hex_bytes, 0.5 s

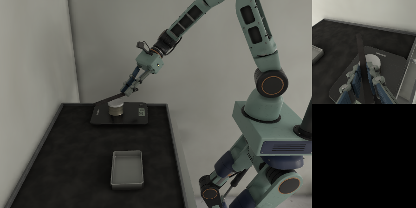R -97 445 904, -56 59 -58, -72 0 70, 15. Camera 552, 2 49 87, 100 -4 0

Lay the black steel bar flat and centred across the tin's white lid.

7AC8577E57BE804844FFF
